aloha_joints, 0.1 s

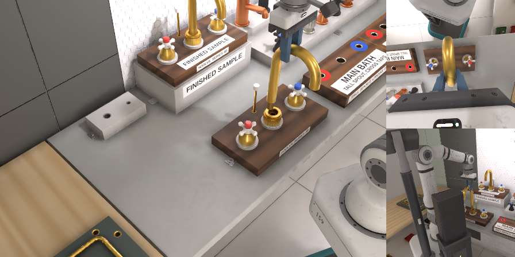R joints 75 -9 121 0 70 -9, 143 -310 273, -2 5 -100, 91 41 0, 23. Torso joints 433. Base. Camera 620 414 894, -22 -67 -71, -94 34 -3
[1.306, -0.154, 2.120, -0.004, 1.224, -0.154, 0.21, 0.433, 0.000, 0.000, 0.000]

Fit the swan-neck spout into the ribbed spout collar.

[1.319, -0.163, 2.122, -0.007, 1.232, -0.166, 0.00, 0.433, 0.000, 0.000, 0.000]
